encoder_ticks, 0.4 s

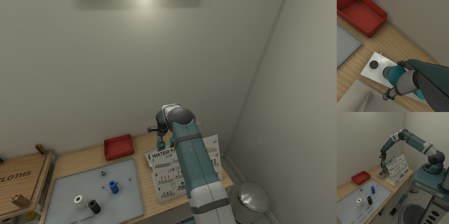R joints 3 60 73 46 4, 624 -11 142, -60 7 -80, 79 -10 -60, 96, tips 11 21 128, 25 133 108, 4 145 110. Torso joints 756. Base. Camera 22 146 940, 74 -25 -62, -32 -95 0
2081,2736,2881,2576,2095,96,11,21,128,25,133,108,4,145,110,756,0,0,2048

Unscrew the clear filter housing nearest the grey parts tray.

2075,2711,2932,2546,2734,96,11,22,128,25,136,106,4,145,110,756,0,0,2048
